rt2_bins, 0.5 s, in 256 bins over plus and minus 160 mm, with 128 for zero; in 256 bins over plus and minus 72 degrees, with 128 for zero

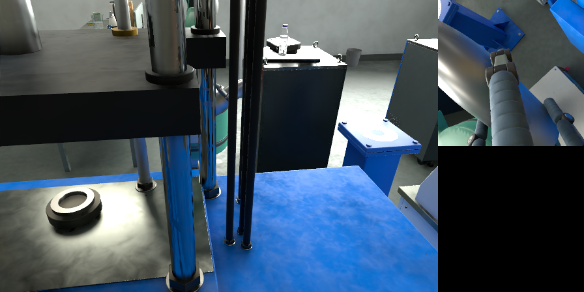R 294 88 168, -14 67 -73, 98 -2 -20, 96. Camera 1440 -70 644, -86 12 -49, 13 99 0

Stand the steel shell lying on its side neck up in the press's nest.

0 159 25 128 142 124 146 76
